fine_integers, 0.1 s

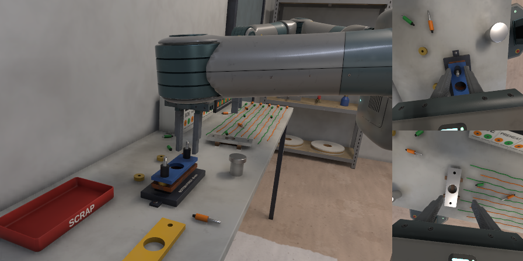R 470 -363 945, 0 0 -100, -6 -100 0, 84. L 571 -11 889, 0 0 -100, -99 16 0, 38. Base. Camera 381 786 1194, 20 -94 -29, -97 -22 6
46967,-36261,94450,31386,-918,-68,8395,57131,-1131,88887,-20409,23880,99,3825,0,0,0

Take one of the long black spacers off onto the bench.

46968,-36270,94446,31385,-916,-66,8395,57130,-1121,88908,-20409,23877,81,25,5,2,0
